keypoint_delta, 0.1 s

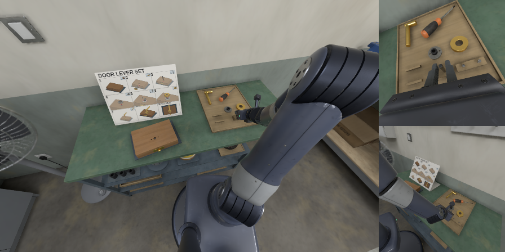R 296 572 498, -13 69 71, 98 0 18, 20. Camera 1443, 0 82 57, 100 0 0

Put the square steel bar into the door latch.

R500500500519501504481501497
